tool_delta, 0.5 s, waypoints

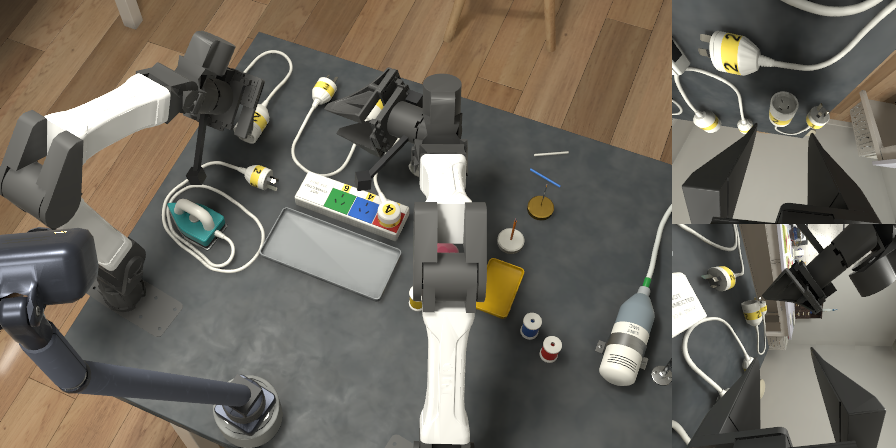R -61 1199 875, -80 19 57, -23 -97 1, 66. L -248 1259 921, 26 80 54, -90 -1 44, 66. Camera 1346, -5 87 49, 100 5 0

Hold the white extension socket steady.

R517505522493512507500 L497501507
